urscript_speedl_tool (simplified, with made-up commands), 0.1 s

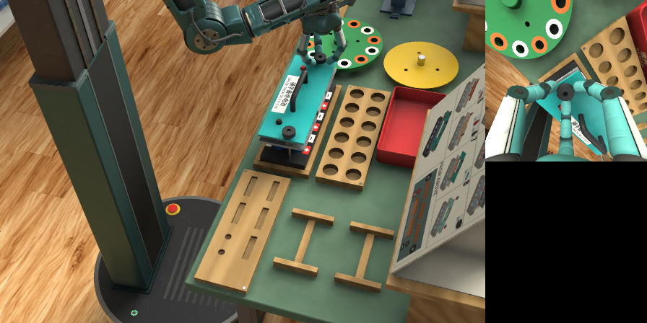R 110 992 1232, 0 100 0, 8 0 -100, 31, tips 0 -25 152, 20 12 152, -20 12 152. Base. Camera 1114, -6 74 67, 100 8 0

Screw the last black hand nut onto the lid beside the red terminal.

speedl(in_tool([-0.004, -0.004, 0.000, 0.02, -0.07, -1.18]), a=5)
rq_move(215)
set_thumb([0.000, 0.000, 0.000])
set_index([0.000, 0.000, 0.000])
set_middle([0.000, 0.000, 0.000])
set_base([0.000, 0.000, 0.00])
